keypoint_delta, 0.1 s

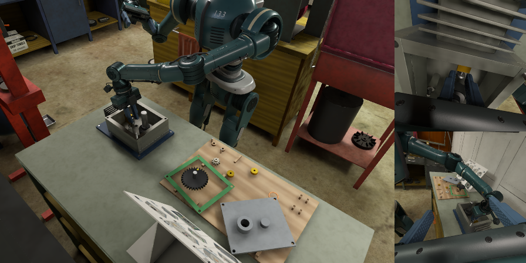R -222 453 1121, 41 26 -87, -77 -41 -48, 110. L -247 732 849, 19 97 -15, 63 0 78, 20. Base. Camera 800, 2 69 73, 100 -3 0

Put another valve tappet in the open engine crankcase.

R500500500 L500500500506500507494500492
